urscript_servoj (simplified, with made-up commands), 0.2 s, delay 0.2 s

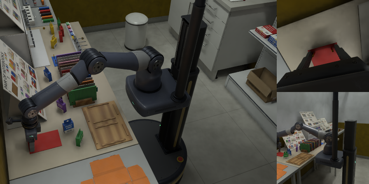R joints -15 75 31 -2 66 15, 725 175 20, 13 0 -99, 1 -100 0, 78. Torso joints 507. Base. Camera 644 1136 1182, -31 -66 -68, -93 36 7
servoj([-0.2680, 1.3092, 0.5460, -0.0363, 1.1584, 0.2674])
rq_move(74)
set_torso([0.507])
set_base([0.000, 0.000, 0.0000])

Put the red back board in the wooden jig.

servoj([-0.2679, 1.3033, 0.5592, -0.0386, 1.1443, 0.2684])
rq_move(98)
set_base([0.000, 0.000, 0.0001])
